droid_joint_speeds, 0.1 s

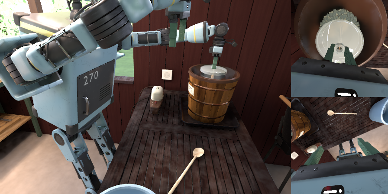R joints 125 -1 -73 64 -74 115 -108, 430 39 561, 0 0 -100, 0 -100 0, 110. L joints 98 50 -70 52 77 -103 4, 553 515 342, -1 0 -100, 6 -100 0, 31. Torso joints 502. Base. Camera 585 -594 675, -36 81 -47, 92 40 0

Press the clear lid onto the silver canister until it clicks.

[0.00, 0.00, 0.00, 0.00, 0.00, 0.00, 0.00, 0.00, 0.00, 0.00, 0.00, 0.00, 0.00, 0.00, 0.00, 1.00, 0.000, 0.000, 0.000, 0.00]
